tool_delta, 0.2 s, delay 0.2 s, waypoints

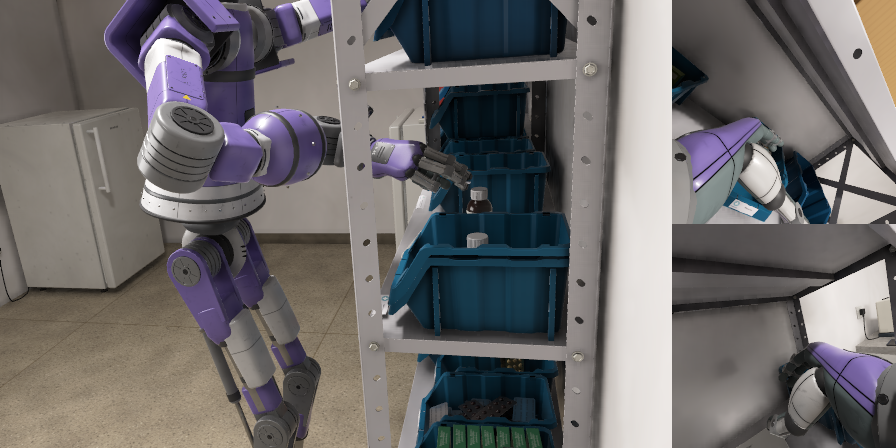R 163 252 940, 82 57 7, 29 -31 -90, 50, tips 15 14 124, 23 79 125, 6 80 126, -10 40 66. L 104 -134 1113, -8 13 -99, -100 -5 7, 96, tips 15 12 123, 21 -106 124, 4 -106 125, -13 -107 122. Camera 408, -3 31 95, 100 9 0

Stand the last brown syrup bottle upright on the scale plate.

R460579472507492499501t500500500i500499500m500500500r500501499 L500500500500500500500
